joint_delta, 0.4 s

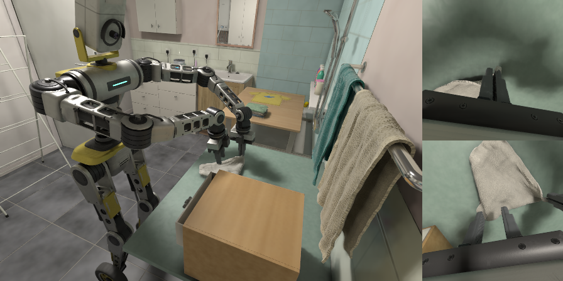R joints 78 -2 -88 63 -103 74 66, 502 99 947, 11 20 -97, 0 98 20, 32. L joints 85 37 -111 66 -87 63 113, 553 279 881, 7 1 -100, 99 -12 7, 3. Torso joints 480. Base. Camera 735 -628 1466, -31 81 -50, 92 38 4

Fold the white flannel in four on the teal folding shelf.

R524446468535518549291500 L500500500500500500501501
